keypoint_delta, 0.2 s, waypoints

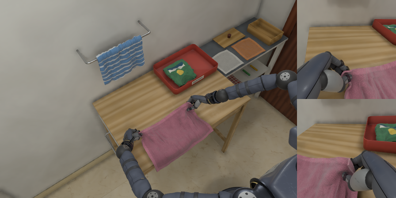R 142 1221 778, -54 74 -39, -55 4 84, 0, tips 18 52 119, 22 62 127, 4 56 124, -13 53 122, -28 55 110. L -143 1221 625, 58 74 34, 54 -5 -84, 0, tips 19 -49 121, 21 -59 126, 4 -51 123, -13 -50 122, -27 -52 109. Base. Camera 2099, -7 81 58, 100 8 0

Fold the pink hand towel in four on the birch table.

R495500508500499499500500499t503526483i497470487m501492496r500500500 L495500508503500496498500503t502471480i498527487m501508496r500500500l500500500 B500500500
